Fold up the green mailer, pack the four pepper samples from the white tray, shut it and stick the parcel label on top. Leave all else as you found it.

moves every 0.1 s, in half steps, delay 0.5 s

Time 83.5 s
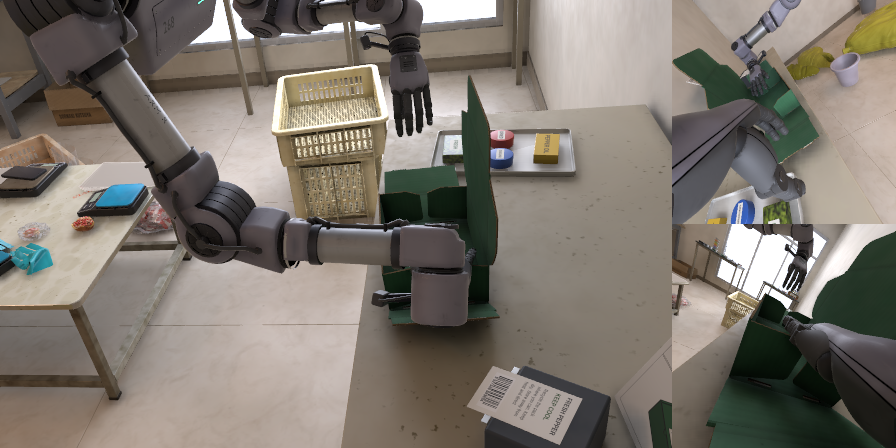C533 R516673458495592538525464590027t554604575i530640601m505651605r480645597l456623585e443617442 L517645568500600498504502600069t515495624i524412625m505411625r485411622l463411609e447594626

Rl500501498 L499504498494500500500
Rt502499500l500501498 L501514491477500503500
Rl500501498 L501522487462500503500
Rl500501497 L501526487455500501500
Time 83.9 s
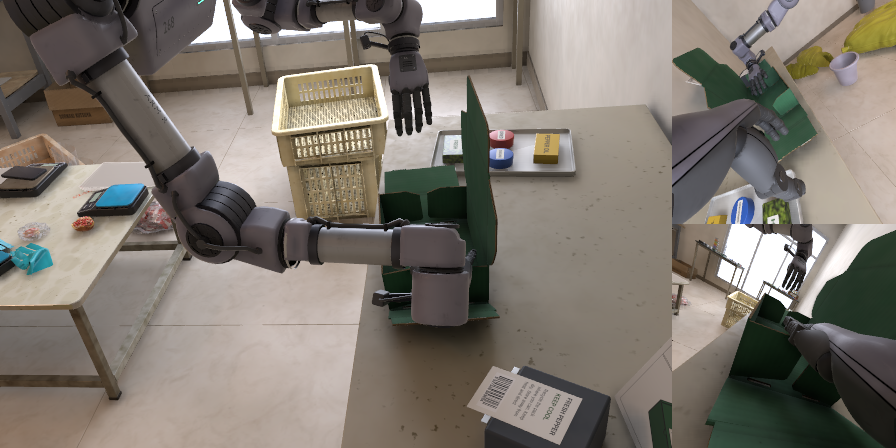C533 R517673458495592538525464590026t553604575i530640601m505651605r480645597l456621587e443617442 L517645568500600498504502600069t515495624i524412625m505411625r485411622l463411609e447594626

Rl500502496 L501526487455500501500
Rl500502495 L502528484455500501500
Rt500501500l499503494 L501530482455500501500
Rl499503494 L501534480455500501500
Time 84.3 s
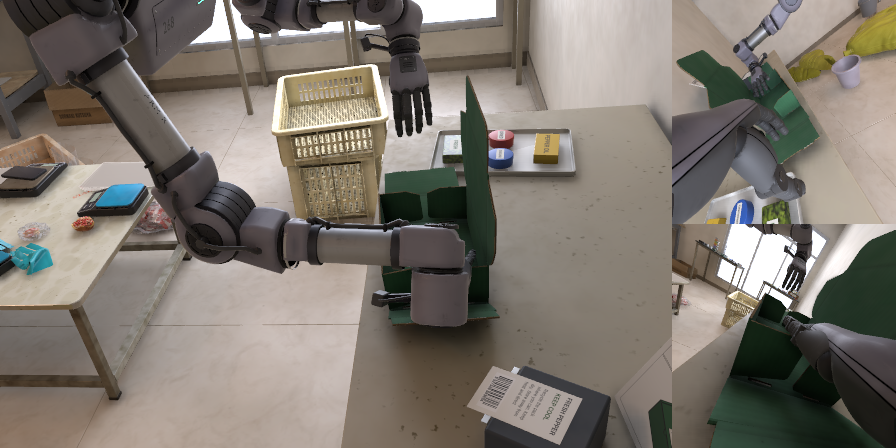C533 R516673458495592538525464590027t555604574i530640601m505651605r480645597l456621587e443617442 L517647566499599487504513599069t515495624i524412625m505411625r485411622l463411609e447593627

Rt501500500l500502495 L502540478457500500500
Rt499500500 L502556469463500500500
Rt498500500 L501558461473500502500
Rt501499500l500500501 L499536455486500502500
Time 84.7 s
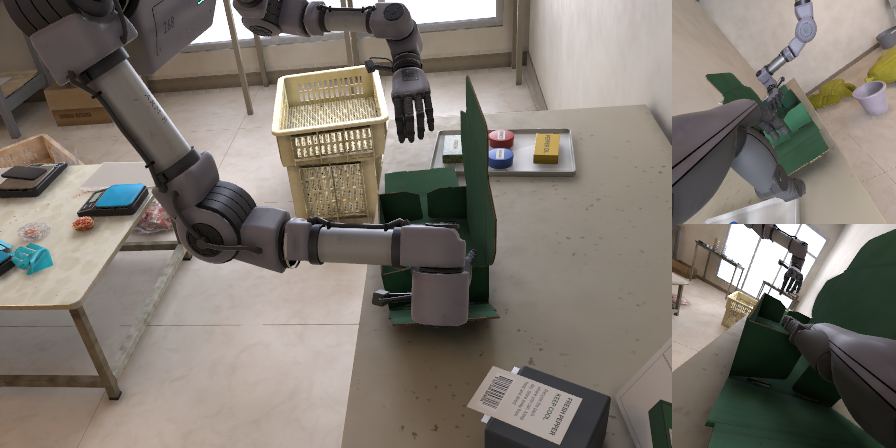C533 R517673458494592538525465590027t556604574i530640601m505651605r480645597l456622585e444617442 L518652562498590457504543590069t515495624i524412625m505411625r485411622l463411609e448598623

Rt502499501l500500502 L498510458
Rt500500501l500499503 L497500460
Rt500500501 L496496465503500501500
Rt500499500l501499503 L496482476504500500500
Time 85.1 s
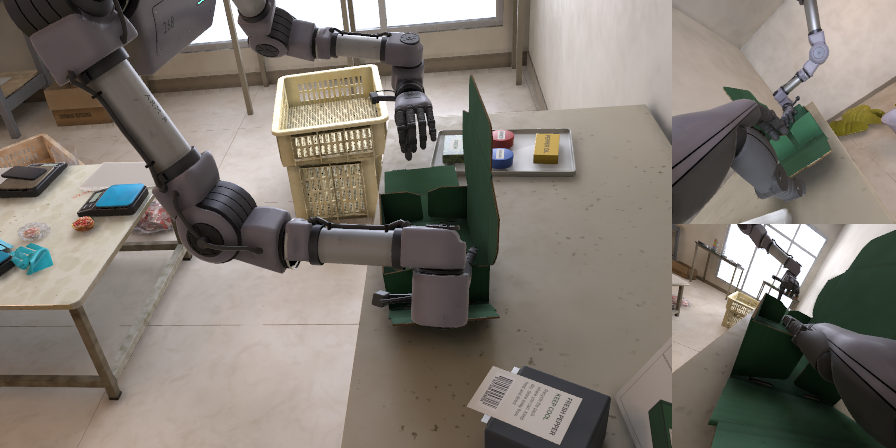C533 R516674458493592538526465590026t554605574i530640601m505651605r480645597l455624579e444617442 L518662554497573431503569573069t515495624i524412625m505411625r485411622l463411609e452608609

Rl501499503 L499472487504500500500
Rt502499500 L499468492504500500500
Rt501500500 L498468490504500500500
Rt502500500l501498503 L497468486506500500500
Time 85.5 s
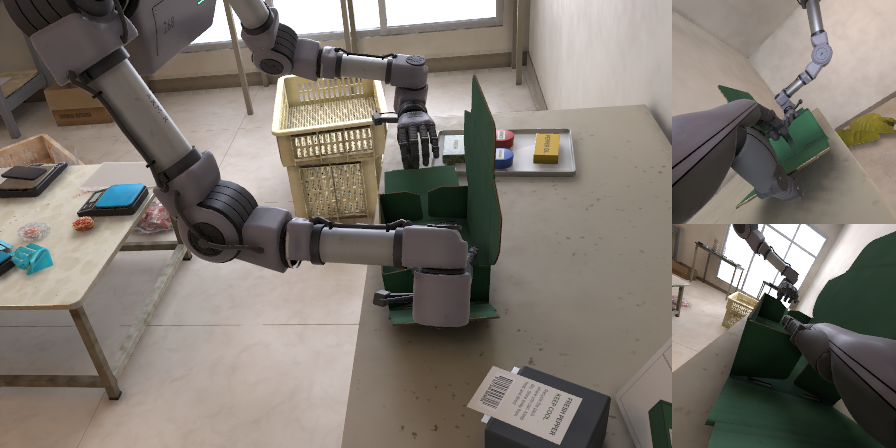C533 R516674458493592538526465590027t555604575i530640601m505651605r480645597l455624581e444617442 L518663546497572430503570572069t515495624i524412625m505411625r485411622l463411609e451612604

Rl501497504 L497470486506500500500
L498470486506500500500
L499468481506500500500
L496462469509500501500
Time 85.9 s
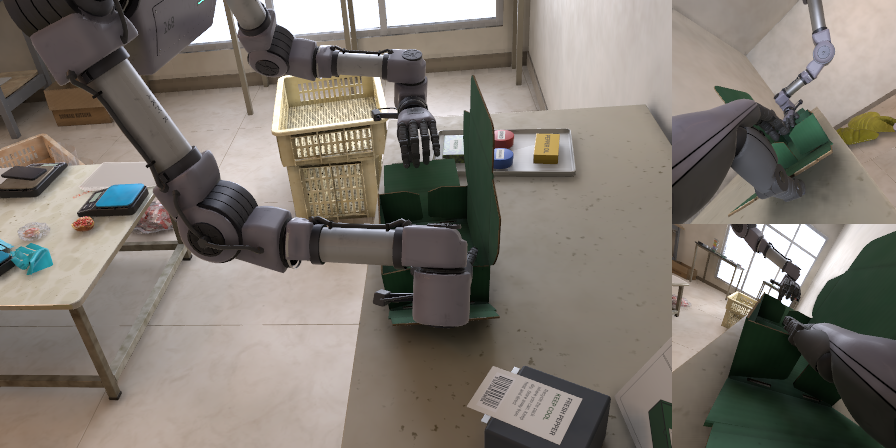C533 R517673458494592538526465590027t555604574i530640601m505651605r480645597l455624583e444617442 L518658543497574432503568574069t515495624i524412625m505411625r485411622l463411609e449611606

L496458458509500501500t500500501
L497458450511500500500
L498462447511500500500
L496466443511500500500
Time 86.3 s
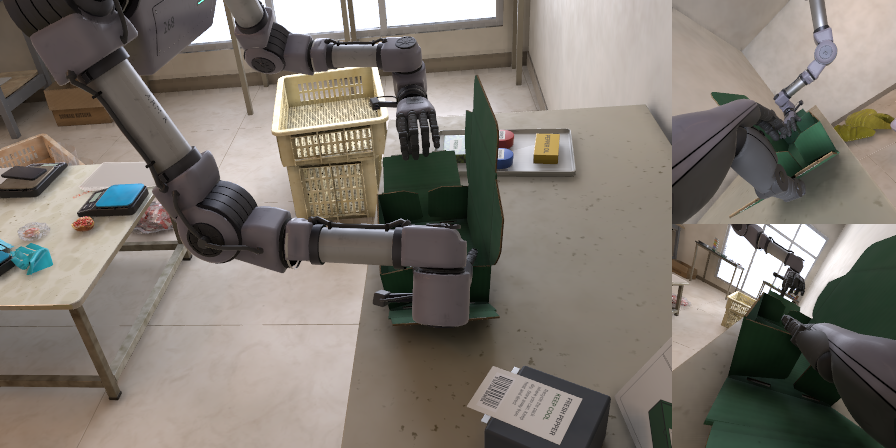C533 R517673458494592538525464590027t557603574i530640601m505651605r480645597l456622586e444617442 L518651540498577437503564577069t515496624i524412625m505411625r485411622l463411609e447610608

L496470443511500500500t500498500
Rl501500500 L497472441510500498500
L497478441510500498500
L496484439511500500500t500498499
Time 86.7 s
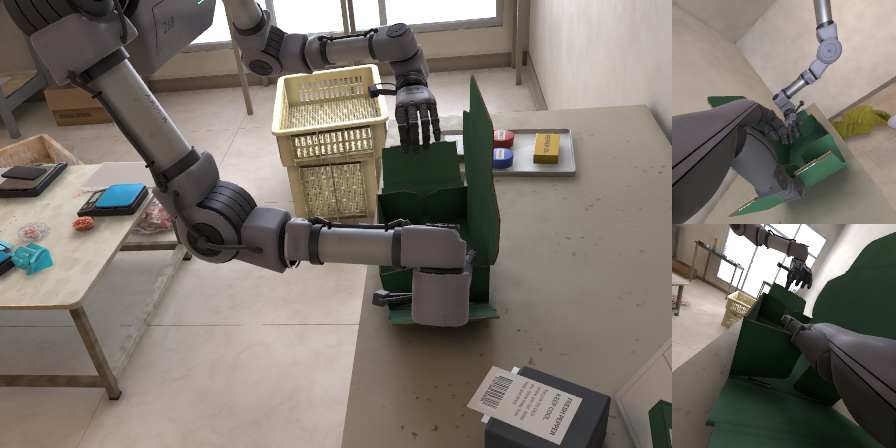C533 R517673458494592538525465590027t556604574i530640601m505651605r480645597l456621586e444617442 L517643531497582443503557582070t515497625i524412625m505411625r485411622l463411609e446613603

Rl500500499 L499490461513500501500
L501500519515500500500
L504508574519500499500t500498500
Rl500499501 L503512602522500500500
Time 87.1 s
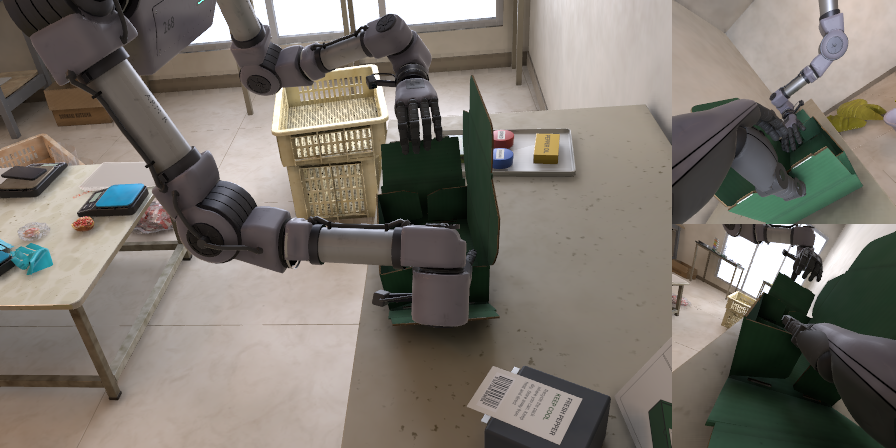C533 R516673458494592538525465590027t556604574i530640601m505651605r480645597l456621586e444617442 L517637519498586449504551586070t515496625i524412625m505411625r485411622l463411609e445620587

Rl500500501 L502512599522500500500
L500516595522500500500
Rl500499501 L498518596523500499500t500501500
Rl500500501 L496520597523500499500
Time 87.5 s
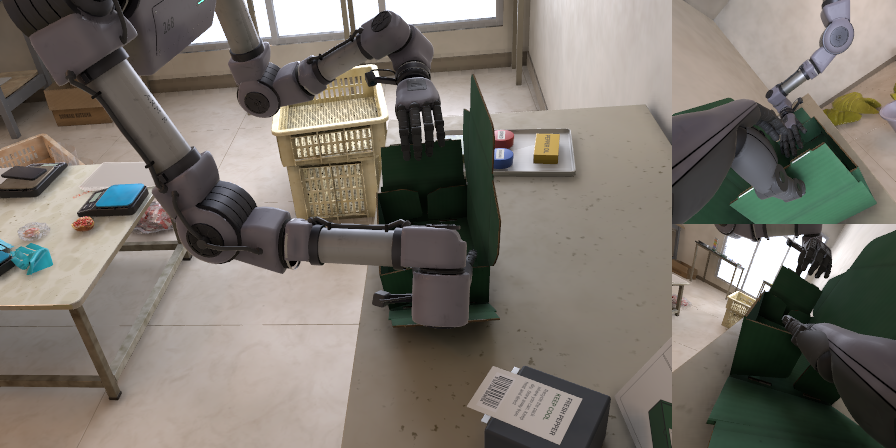C533 R516673457494592538526465590027t556604574i530640601m505651605r480645597l456622585e444617442 L517637521498591459504541591069t515495624i524412625m505411625r485411622l463411609e446620584

Rt500499501 L494518596523500499500
L493520594523500499500
Rl501498502 L495518587523500499500
Rl501497503 L495516571520500501500
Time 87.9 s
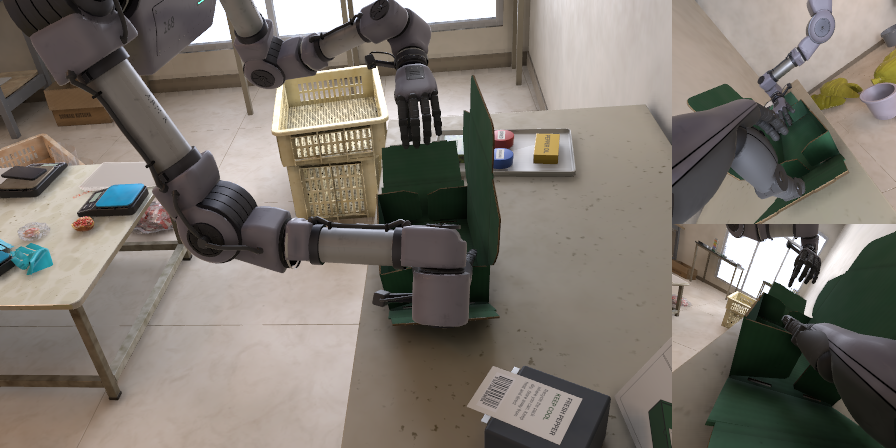C533 R516673458494592538525465590027t556604574i530640601m505651605r480645597l456622585e444617442 L518640541499596474504526596068t515494624i524412625m505411625r485411622l463411609e448611606

Rt501500500l501498502 L495510545512500502500
Rt502500500l500501498 L497506523506500500500
Rt501500500l500502497 L499502507502500499500
Rt501500500l500502497
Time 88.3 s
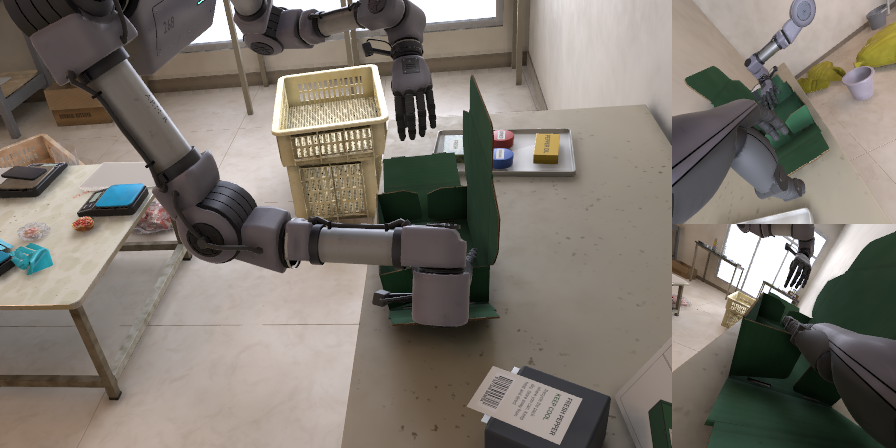C533 R517673458494592538525465590027t554604575i530641601m505651605r480645597l456622586e444617442 L517644561500600490504510599069t515495624i524412625m505411625r485411622l463411609e447598622

Rt499500500
Rl500502498 L498500501
Rt502499500
hold
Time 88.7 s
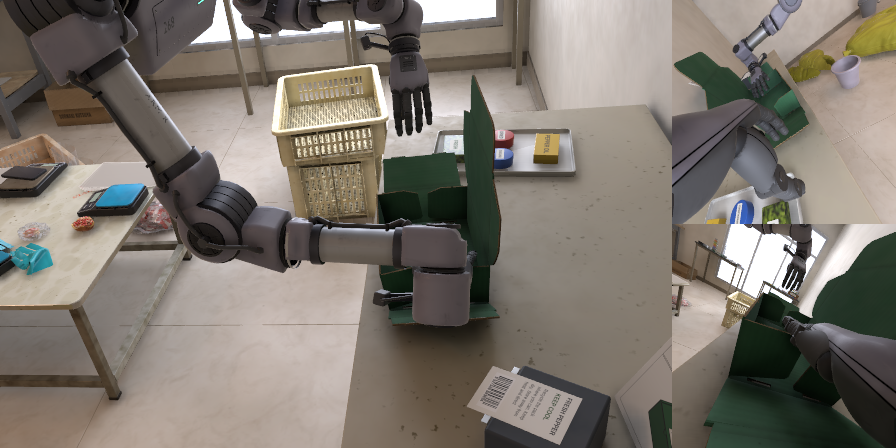C533 R516673458494592538526465590027t556604575i530641601m505651605r480645597l456621585e444617442 L517645567500600495504504600069t515495624i524412625m505411625r485411622l463411609e447594626

Rt502499500l500500501
Rt502499500 L497514503503500501500
Rl501498503 L499542507509500501500
Rt501500500l501496504 L499568509511500500500
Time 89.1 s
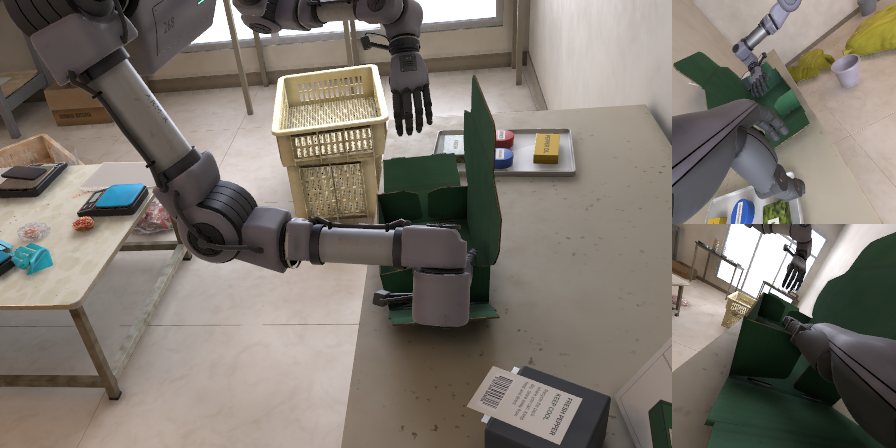C533 R517673458494592538526465590027t554604575i530641600m505651605r480645597l455624582e444617442 L517645567500600495504505600069t515495624i524412625m505411625r485411622l463411609e447594626

Rl501497504 L498576512513500499500
Rl501498502 L497572514513500499500
Rt501500500 L498554512511500500500
Rl500499500 L500534500508500499500
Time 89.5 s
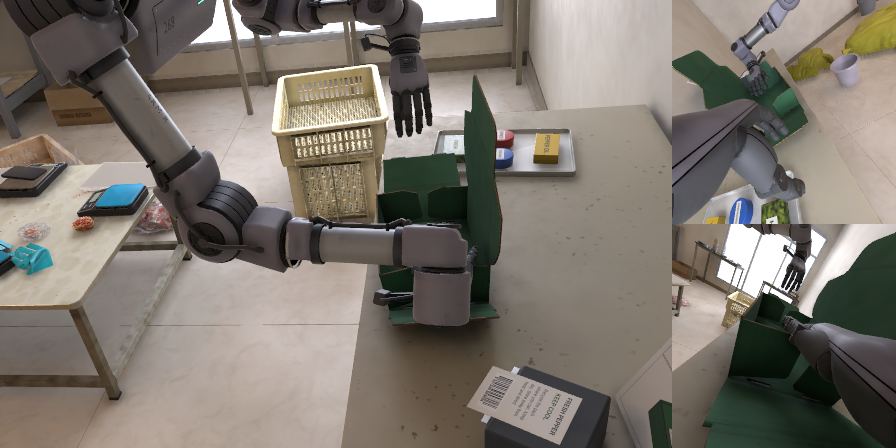C533 R517673458494592538526465590027t555604574i530641600m505652605r480645597l455624583e444617442 L517649569500600498504502600069t515495624i524412625m505411625r485411622l463411609e446597623

L500516485
L497502471496500500500
Rt502499500 L497490467478500500500
Rl500501500 L496486465466500501500
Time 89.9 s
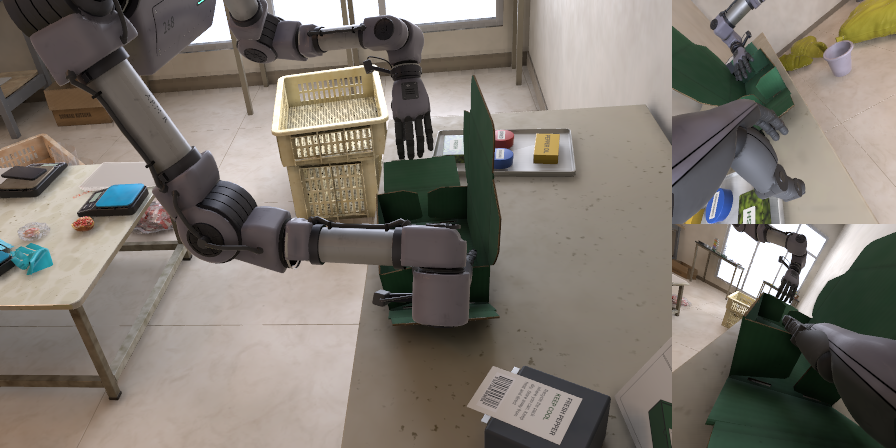C533 R516673458494592538525465590027t556604574i530641600m505652605r480645597l456621586e444617442 L517664571500600506504494600069t515495624i524412625m505411625r485411622l463411609e444607612

R497510503t500499500l500501500 L498490468462500503500m500497500
R496510502500500500500t499500500i500500499l500500501 L496494465460500502500m500496500
R496510502 L496494465460500502500m500496500
R495510504499500498500t502499500i500500499 L496494463460500502500
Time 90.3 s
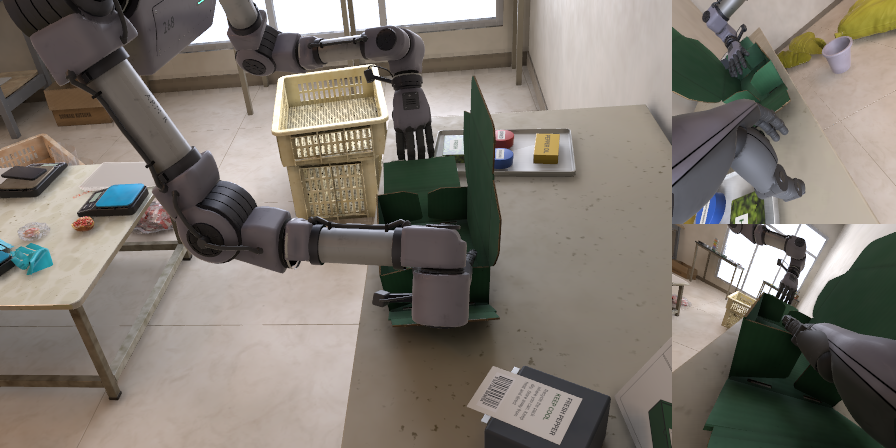C533 R516673458494592538526465590027t557604574i530641600m505652605r480645597l456621585e444617442 L517664566500600501504499600067t515495624i524412625m505413625r485411622l463411609e443610608

R496512506t502499501i501504495l501498502 L499492461461500501500
R496512506499498498500t499500501 L498492458461500501500
R495512504t501499501 L496492454460500502500
Rt498500500l500501499 L497494460467500503500
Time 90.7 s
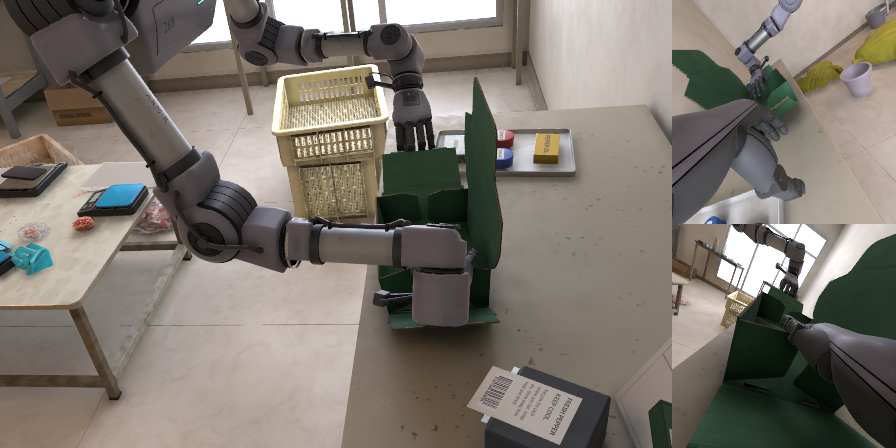C533 R517674458495592538525464590026t556604574i530639603m505652605r480645597l456622585e444617442 L517662557499595470504530595069t515495624i524411625m505410625r485411622l463411609e444607613

R494510502500500500500t498501500l500501499 L498498479
Rt501500500m500503497l500501499 L498500494496500500500m500500499
hold
Rt499500500
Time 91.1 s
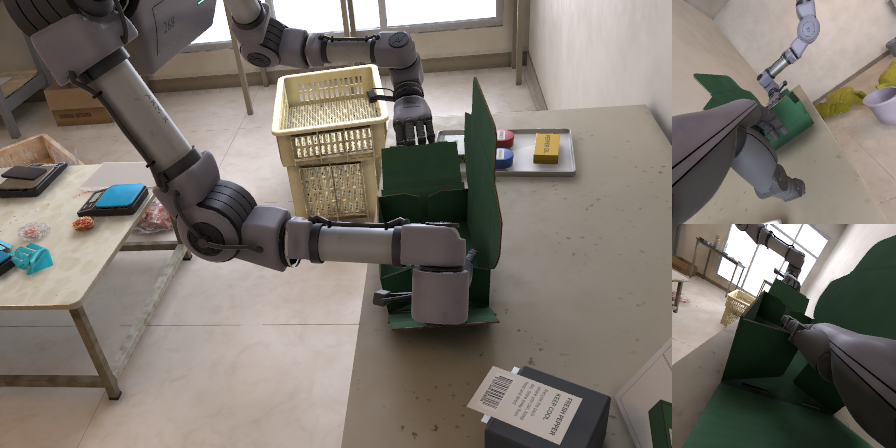C533 R517674459497593537524465590027t555604574i530640601m505652604r480645597l456621587e444617443 L517659547498583445503555583069t515495624i524411625m505410625r485411622l463411609e446609610

Rt500500501m500501498 Lm500501500
Rm500500499l500500499 Lm500501501
Rt500500501m500499501 L497496493498500501500
Rt501500500m500499501 L496484476492500501500
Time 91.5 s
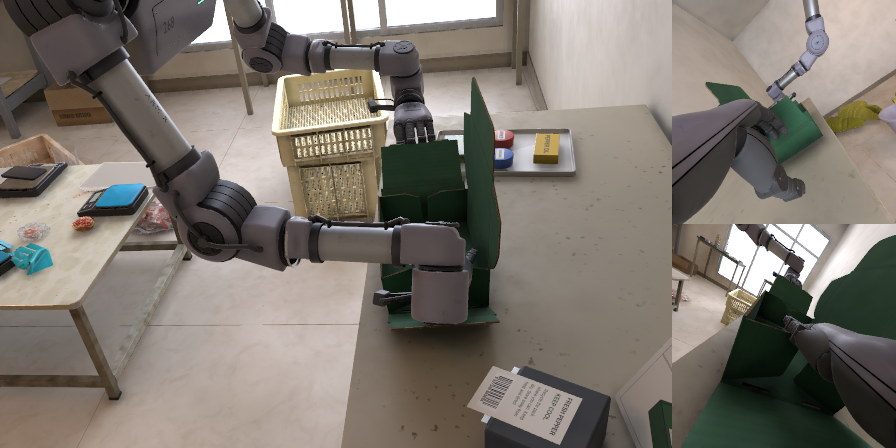C533 R517674459497593537524465591028t555604574i530640601m505654602r480645597l456622586e443617443 L516659545498581441503559581069t515495624i524412625m505410625r485411622l463411609e446610608

Rl500500501 L497472460487500501500
Rt500500499l500500501 L498468453487502501500
Rt502499499 L497470451489502500500m500499500
Rt502499500 L497472450492500501500
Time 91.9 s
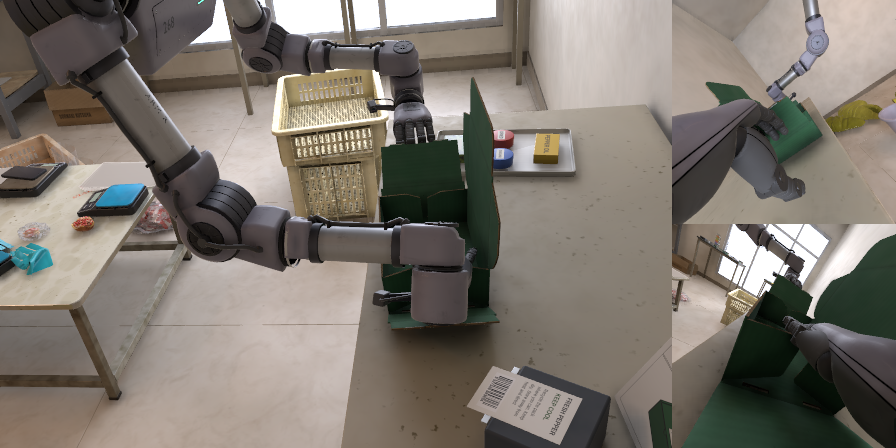C533 R517674459497593537524465591028t554604575i530640601m505654601r480645597l456622585e443617443 L516658545498580441503559580068t515495624i524412625m505411625r485411622l463411609e446610608

Rt502499500 L496476448m500498500
Rt500500501 L497482445
L497490445493500499500m500499500l500501500
L495500457478500500500
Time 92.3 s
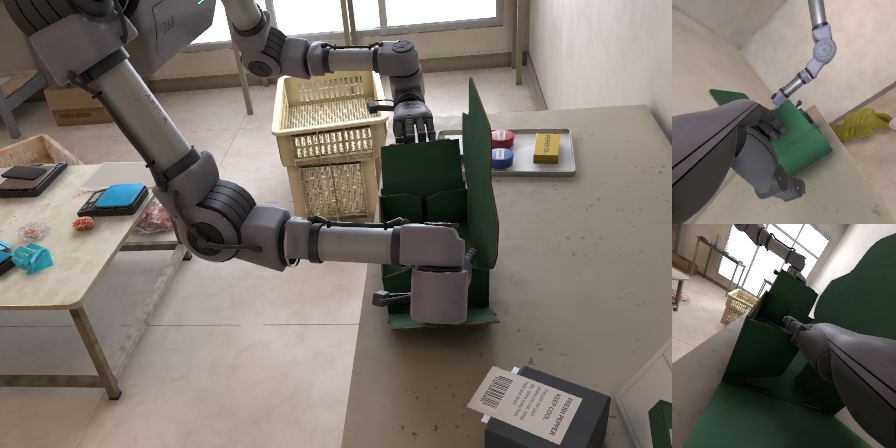C533 R517674459497593537524465591027t554605574i530640601m505653602r480645597l456622585e443617443 L516652535497575434504566575068t515495624i524412625m505412626r485411622l463411609e446612604

Rt501499500 L496508469466500501500t500499500i500501500m500501500r500501500
Rt502499500 L498510475461500501500
L499512472460500502500m500501500l500501500
L498512468460500502500
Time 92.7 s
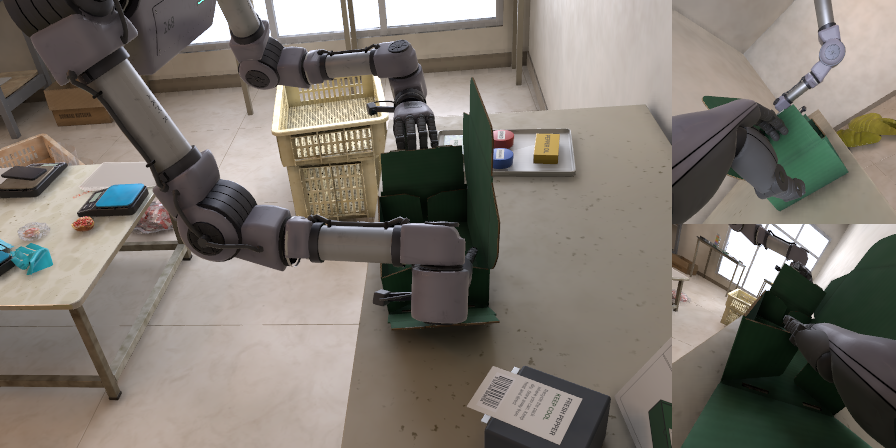C533 R517674459497593537524465591027t555604575i530640601m505653602r480645597l456622585e443617443 L515649523497572431503569572068t515495624i524412625m505411626r485411622l463412609e444616596

L498512468468500502500
Rt502499500 L498510475494500500500
L498508479517500499500i500499500m500497500l500499500
L497508482532500500500
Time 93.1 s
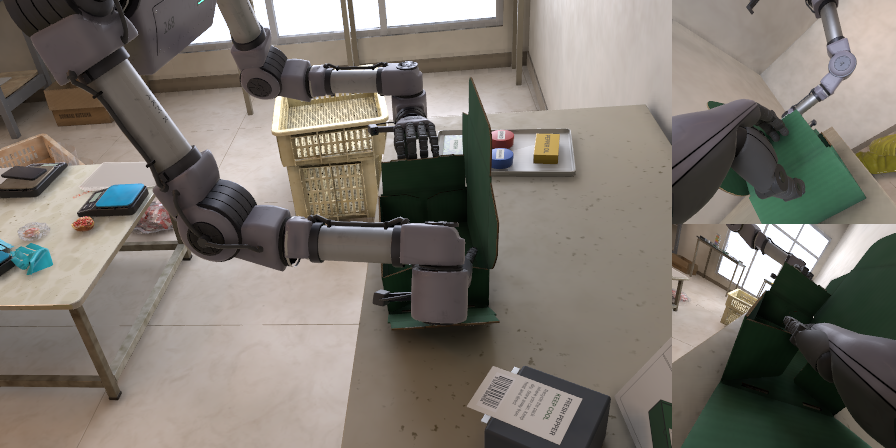C533 R517674459497593537524465591028t555604574i530640601m505653602r480645597l456622585e443617443 L515650517496550414502587550066t515494624i524413625m505414625r486412622l463413609e447619589

Rt501500500 L495510483539500499500m500497500
Rt502499500 L495512483542500498500
Rt500500499 L498514484542500498500
L498520484540500498500m500500501
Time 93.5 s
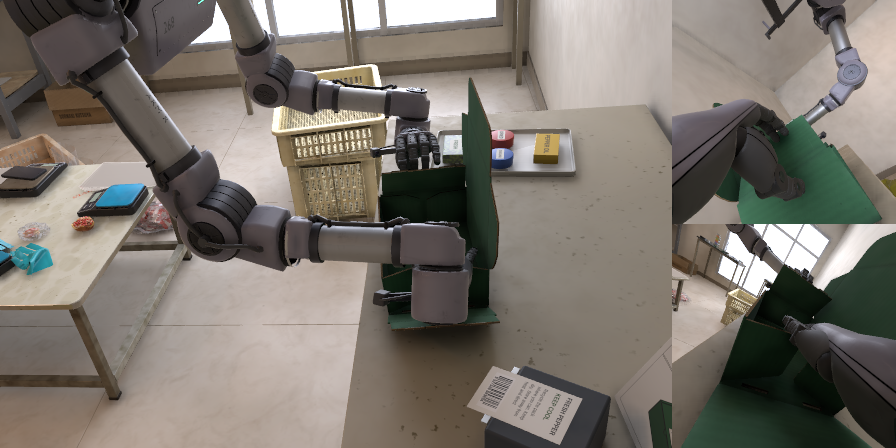C533 R517674459497593537524465591028t555604574i530640601m505653602r480645597l456622585e443617443 L515651512496548413502587548066t515494624i524413625m505413625r486412622l463412609e449620584

Rt499500500 L498522486539500499500t500498501i500502500m500503501r500502500l500502500
Rt503499501 L498522490534500499500t500495500m500501500
Rt504498501 L500520494528500499500t500487500i500506500m500503500r500504500l501503500
Rt502499501 L498520496526500500500t500489500i500504500r500504500l501503500
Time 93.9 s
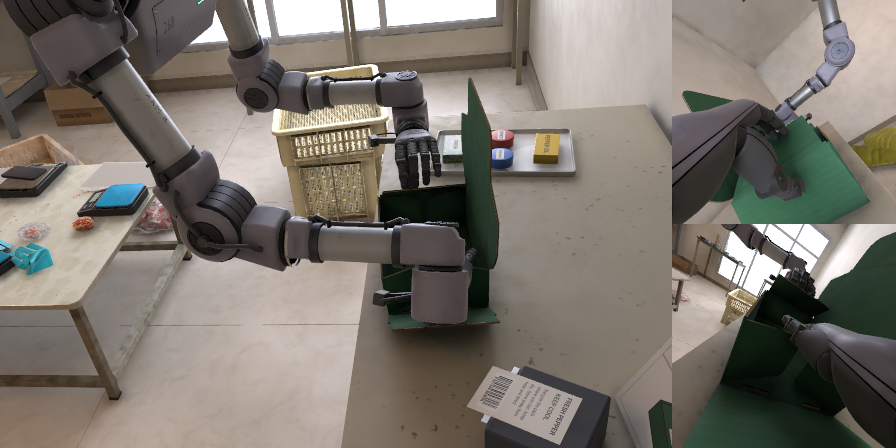C533 R517674459497593537524465591028t555604574i530640601m505653602r480645597l456622585e443617443 L515654510497569428503572569067t515494624i524412625m505411625r486412622l463412609e444622580

L498518494525500498500t500494500i500505500m500503500r500504500l501503500
Rt499500500 L497520493523500499500i500506500m500503500r500504500l501504500
L498518494519500499500t500497500i500507500m500503500
L497516499515500500500t500495500m500503500r500504500l501504500
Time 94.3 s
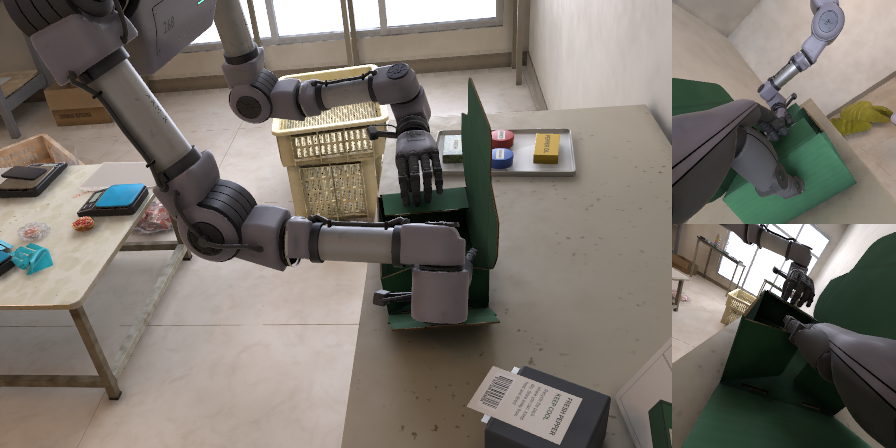C533 R517674459497593537524465591028t556604574i530640601m505653602r480645597l456622585e443617443 L515659509498585447504553585060t515488624i524414625m505413625r486415622l464415609e442623571

Rt499500500 L497514499513500499500t500494500m500503500r500504500
L497514499511500500500i500504500m500503500l501503500
Rt499500500l501499500 L497512499511500500500t501495499i500504500m500503500r500503500l501503500
Rt499500500 L498514501511500500500t501494499i500505500m500503500r500503500
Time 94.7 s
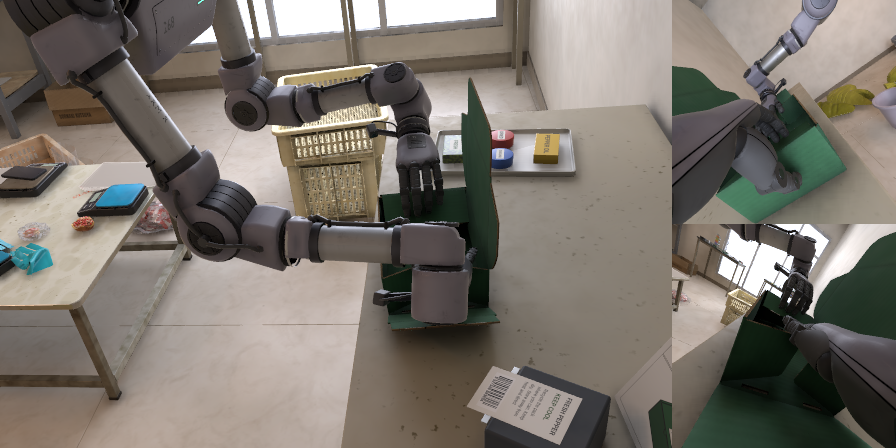C533 R517674459497593537524465591027t554604574i530640601m505653602r480645597l456622585e443617443 L515662508498592460504540592054t515486624i524418625m505416625r486419622l465419609e441624563

Rt499501500 L497514499511500500500m500503500r500501500l501503500
Rt499501500l501499501 L496514500511502500500t500495500i500505500r500501500
Rt499501500l501500500 L496512502509502501500m500502500r500501500l501502500
Rl501500501 L499512503506500500500t500495500i500504500m500502500l500502500
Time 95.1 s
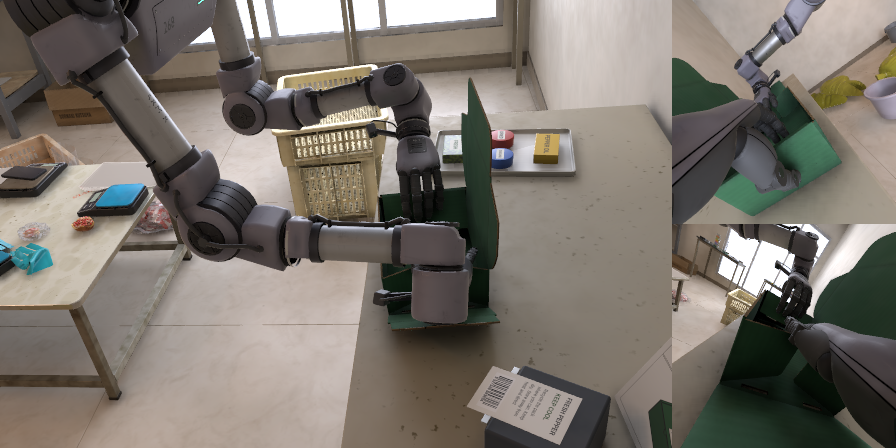C533 R517674459497593537524465591027t551605574i530640601m505653602r480645597l456622586e443617443 L515664509499595468504532595047t515482624i523421625m505419625r487423622l466423609e440624558

Rt500499501l500501500 L497512503506500500500t500493499i500505499m500503499l501503500
Rt501499501 L497510503506500500500t500493499i500506499m500503499r500501500
Rl501500501 L497510503506500500500t500492498i500506499m500504499l500502500
Rt503499500l500501500 L497510503506500500500t500492499i500506500m500503500r500502500l500502500
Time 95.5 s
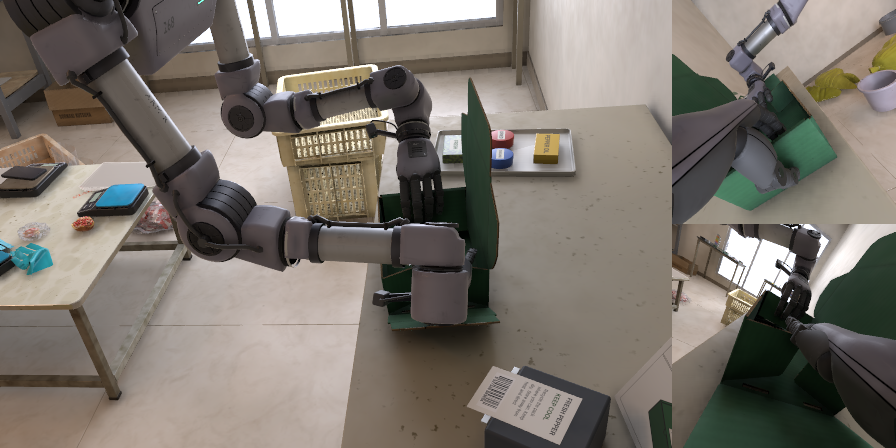C533 R517674459497593537524465591026t550606574i530640601m505653602r480645597l456621586e443617443 L515666510499597475504525597040t515479624i523424625m505422625r487424622l466426609e440624555

L498510501506502500500t500492499i500507499m500503500
Rl500501499 L501508502506506500500t501492499i500507499m500503500r500502500l500502500
L503506501506508500500t501491498i500507499m500503500r500502500l501502500
Rl501500500 L505506502506508500500t500490498i500507499m500503500l501503500
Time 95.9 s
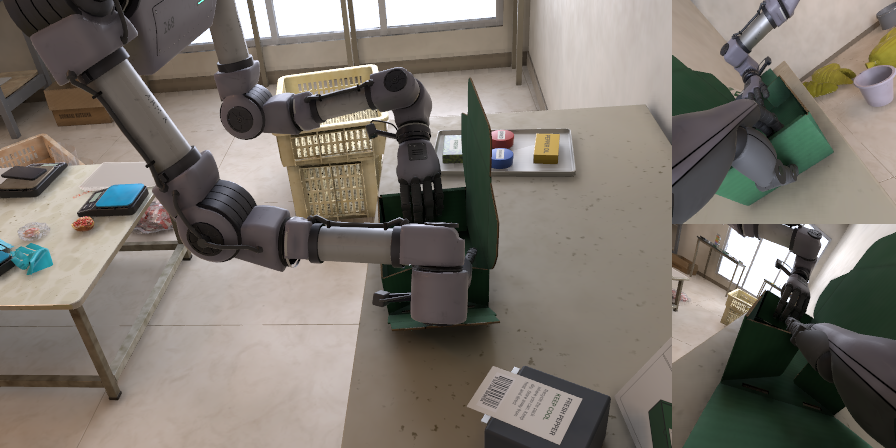C533 R517674459497593537524465591027t551605575i530640601m505653602r480645597l456622586e443617443 L515668511499598480504520598031t515473623i523428625m505426624r487426622l467429609e440623553

Rt501499500 L507506501508508499500t500490498i500509499m500503500r500502500
Rl500500499 L508506503508508499500t499489497i499511498m500504499r500502500l500502500
Rt501500500 L506508504508508499500t499488497i499513497m500505499r500502500l500502500
Rt501500500l501499500 L505510507508508499500t499487496i499514497m500506499r500503499
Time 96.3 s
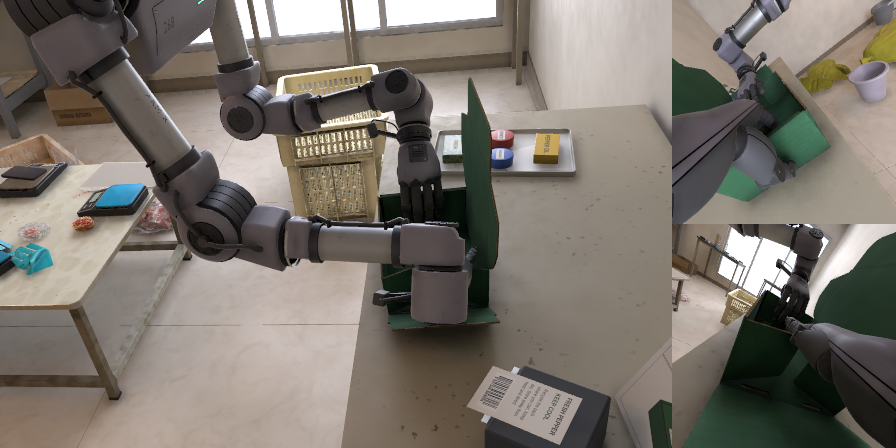C533 R517674459497593537524465591027t551605574i530640601m505653602r480645597l456623585e443617443 L515668511499599484507516598023t516469623i522431624m505430624r487428622l467431609e441623551

Rl501499501 L505510507508508499500t499486495i499515496
Rl501500500 L505510507506504500500t499485495m500506498r500502500l500501500
Rl500501499
Lt499483494i499516496m500506498r500502500
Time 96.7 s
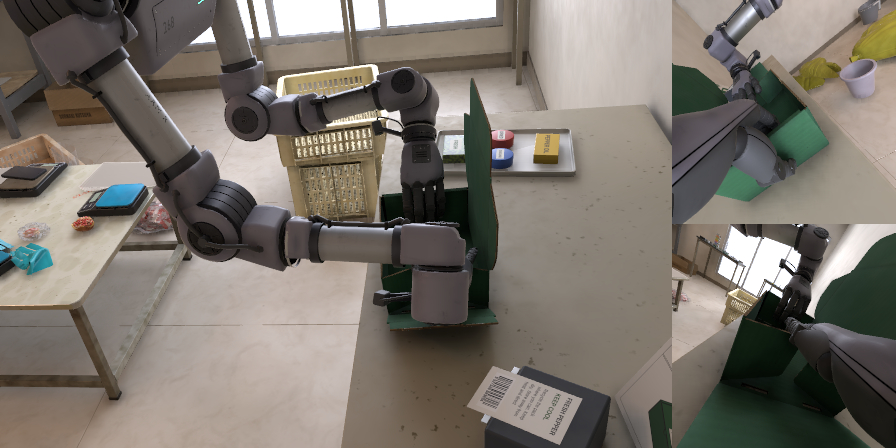C533 R517674459497593537524465591027t550605574i530641601m505653602r480645597l456623584e444617443 L516668512499599489512511599022t516467623i523430625m505430625r487430622l468433609e444623549

Rl501500501 Lt499481493i499516496r500503500
Rl500501500
Rl501500501 Lt500479492i499517495m500507498
Rl501498502 Li499518495r500504499
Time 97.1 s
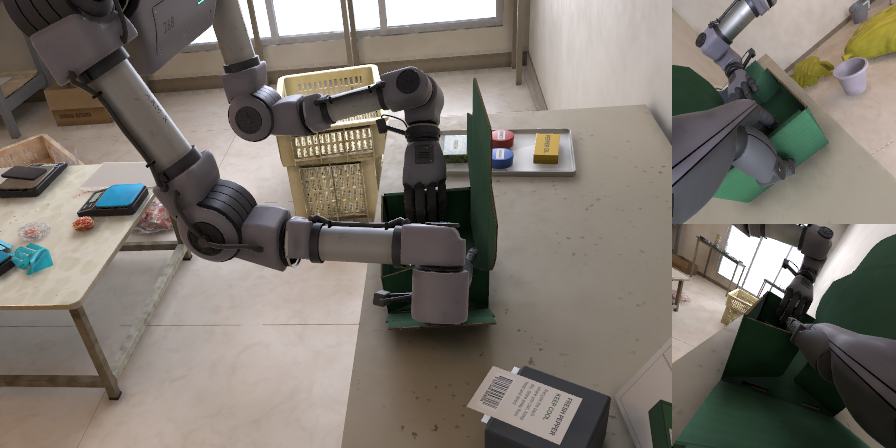C533 R517674459497593537524465591026t549606574i530641600m505653602r480645597l456622584e444617443 L517668512499600492514508599021t516467623i522431625m505431624r487432621l468435609e445622547

Rl501499502 L500510506497502499500t500478491i499518495
Rl501499502 L499508507486502502500t500477491i499518495m500507498
Rl501499501 L499506509477500503500t500476490i499518495
Rl501497503 L499504509477500503500
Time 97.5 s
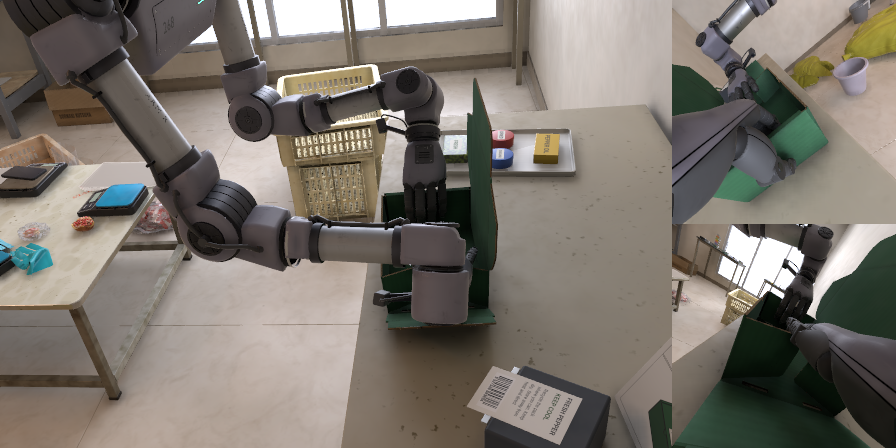C533 R517674459497593537524465591026t549606574i530641600m505653602r480645597l455623584e444617443 L517668512499600492514508599020t516467623i522432625m505432624r487434621l468435609e445622547

R494508502l501498502 L500502506479500502500t501474489i499522493m500510497r500505499
Rl500501499 L500500504482502503500t501474489i498523493m500511496l500502500
Rl500502498 L500498504482502503500t501473488m500511496r500505498
Ri500500499l500502498 L501496502483500501500t502473488i499521493r500505498l501502500
